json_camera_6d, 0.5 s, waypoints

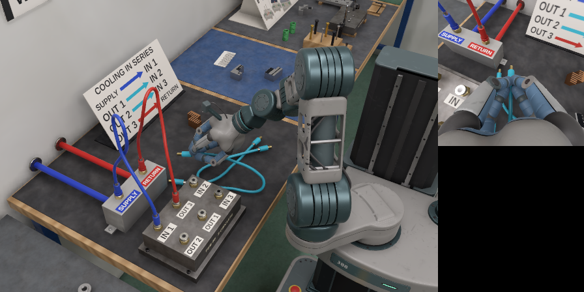R -61 12 1271, -71 42 57, 58 -11 81, 2, tips 0 -6 160, 10 0 161, 0 14 155, -16 0 155. Base. Camera 1833, 0 -73 -69
{"arm": {"position": [-0.061, 0.012, 1.271], "rotation": [-0.405, -0.899, 0.164, 0.578, -0.114, 0.808], "gripper": 0.002, "thumb": [0.000, -0.006, 0.160], "index": [0.010, 0.000, 0.161], "middle": [0.000, 0.014, 0.155], "ring": [-0.016, 0.000, 0.155]}, "base": [0.000, 0.000, 0.000]}

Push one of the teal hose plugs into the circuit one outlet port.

{"arm": {"position": [-0.025, -0.030, 1.211], "rotation": [-0.642, -0.755, 0.138, 0.656, -0.447, 0.608], "gripper": 0.000, "thumb": [0.000, 0.017, 0.145], "index": [-0.026, 0.000, 0.136], "middle": [0.000, -0.005, 0.142], "ring": [0.004, 0.000, 0.143]}, "base": [0.000, 0.000, 0.000]}
